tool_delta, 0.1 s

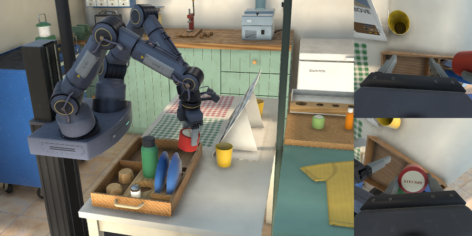R 20 639 1367, -6 99 15, 34 16 -93, 71. L 46 688 1510, 18 97 -19, -25 -14 -96, 88. Base. Camera 844, -2 38 92, 100 4 0

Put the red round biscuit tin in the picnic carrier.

R444491469502493499490 L524489511509498471500 B500500500
